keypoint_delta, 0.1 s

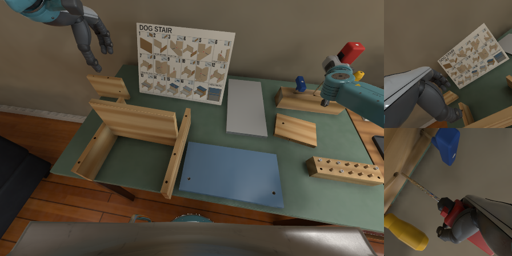R 589 357 530, 94 12 32, -31 -6 95, 0, tips 21 29 123, 20 38 106, 6 31 86. L -224 224 363, 1 100 1, -3 1 -100, 58, tips 15 -10 124, 21 -83 125, 4 -83 125. Base. Camera 1366, 0 83 56, 100 0 0

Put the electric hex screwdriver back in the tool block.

R499504500501501500501501500t503519496i500494496m500495487 L500500500t500500500i501500500
